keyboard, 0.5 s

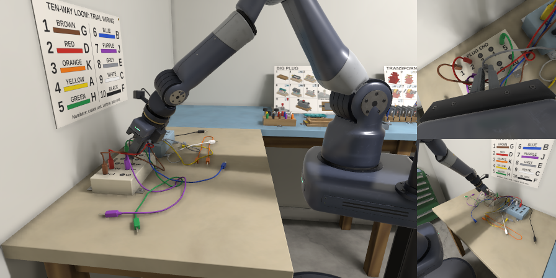R -210 265 682, -54 82 20, 37 2 93, 11. Base. Camera 349, 0 32 95, 100 1 0

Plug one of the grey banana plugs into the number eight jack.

> f10 x11
